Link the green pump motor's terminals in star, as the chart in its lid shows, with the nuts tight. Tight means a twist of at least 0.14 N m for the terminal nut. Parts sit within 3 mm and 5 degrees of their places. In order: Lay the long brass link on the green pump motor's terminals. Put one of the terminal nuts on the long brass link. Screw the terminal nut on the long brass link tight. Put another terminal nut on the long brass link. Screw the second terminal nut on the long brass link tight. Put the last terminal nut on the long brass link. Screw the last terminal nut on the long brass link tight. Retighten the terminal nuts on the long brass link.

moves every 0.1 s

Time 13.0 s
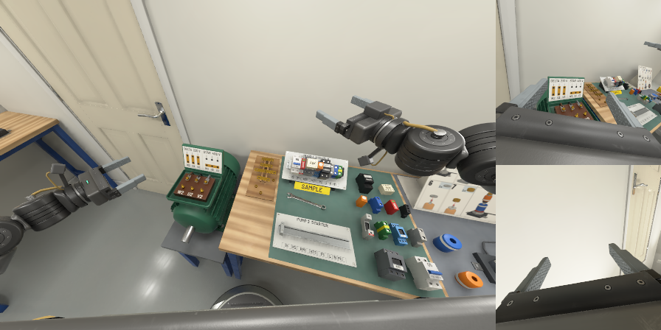C548 R559555360459507591410513459110e646572281 L409597341568507573574496432110e359610229

hold
B500500504
B500500514
B500500529
R498500500 L498500499 B500500544
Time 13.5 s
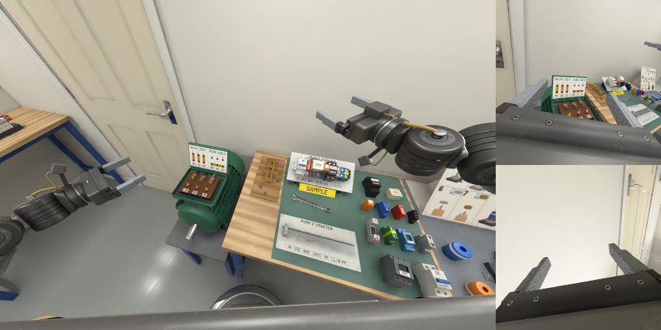C548 R559555360459507591410513459110e647572278 L409597341568507573574496432110e359610231

B500500556
B500500566
R499499501 B500500572
L499500499 B500500576
R499500500 B500500577
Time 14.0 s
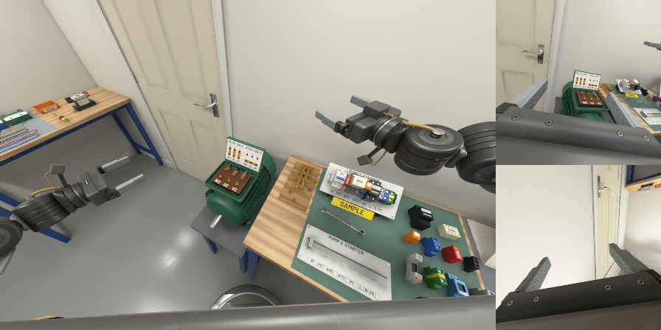C548 R558554360459507591410513459110e648572277 L408597340568507573574496432110e359609233

B500500576
B500500571
B500500562
L501499500 B500500552
R502500499 L502499500 B500500539
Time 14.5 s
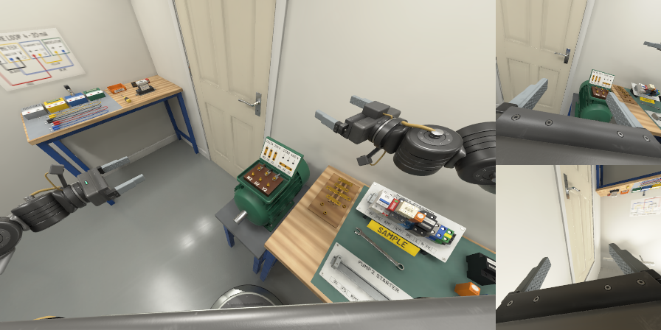C548 R558555360459507591410513459110e647572279 L409597341568507573574496432110e359609231

B500500525
R503500499 L502500501 B500500510
L502500501
hold
hold
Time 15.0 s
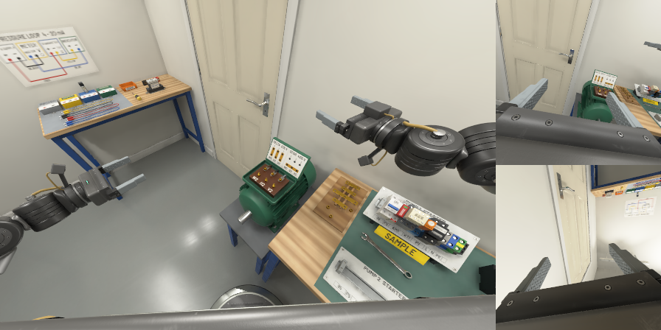C548 R559555360459507591410513459110e646572281 L409597341568507573574496432110e359610229

hold
hold
R504505500498500499500
R510511500497500498495
R517519498494499496500
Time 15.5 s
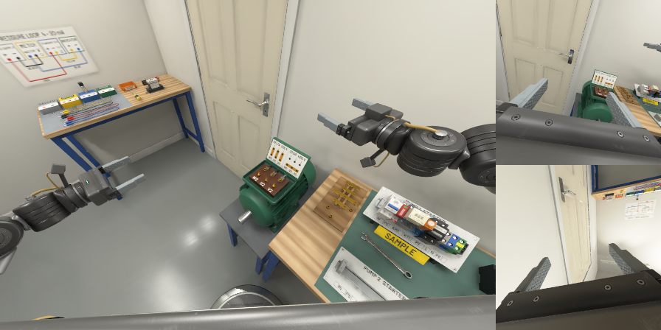C548 R561557360459510591410513458106e647572279 L409597341568507573574496432110e359609229

R523527496491499495490
R530536494488498493500
R536545493486498491495
R540550491484497490500
R543553489483496489494
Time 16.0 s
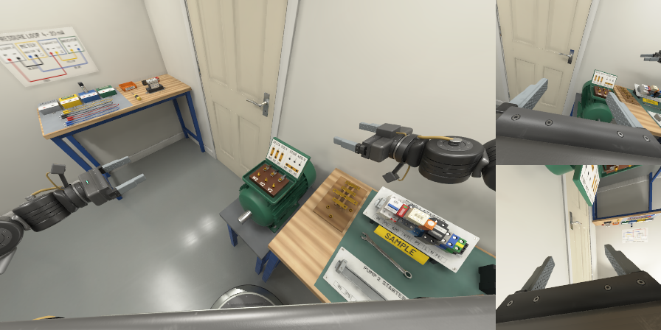C548 R577577356459535584414516452089e655562262 L409597341568507573574496432110e359610229

R543554488482496490500
R544554488482496490495
R544553489482496490500
R545554490482496489494
R543554490482495490500
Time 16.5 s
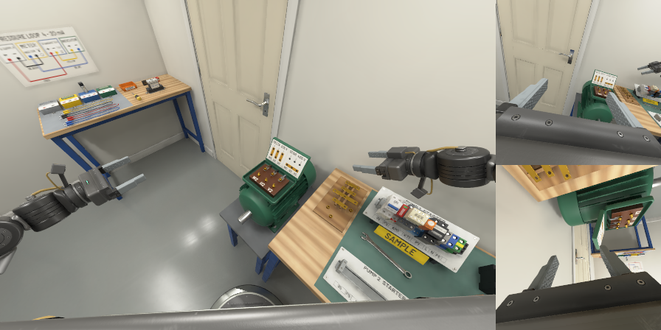C548 R599603351462565566421514441078e657551252 L409597341568507573574496432110e359610229

R539554490482495491495
R533553492482495491500
R527552495482495491495
R518549499483495491500
R510545501484495492497
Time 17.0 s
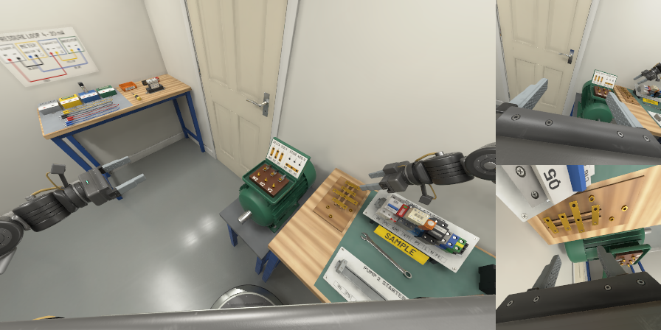C548 R612629348468586541428506431065e655564261 L409597341568507573574496432110e359610229

R502538503487496493500
R498530503489496495500
R497520503492497496500e489511523
R497512502495499497500e494503514
R498506501498500498500e498498507
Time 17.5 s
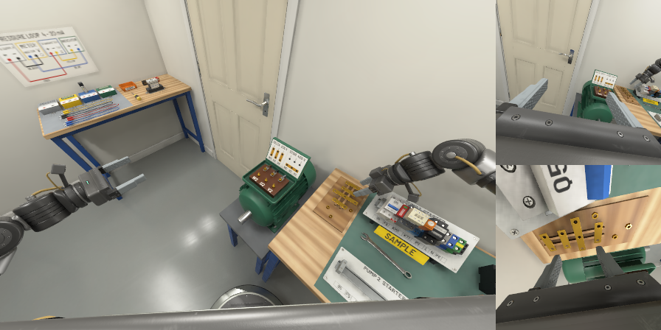C548 R612641349472593526431500427065e649574273 L409598341568507573574496432110e359609229

R499503500e499499504
Re500498501
hold
hold
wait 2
R496510503500500500483
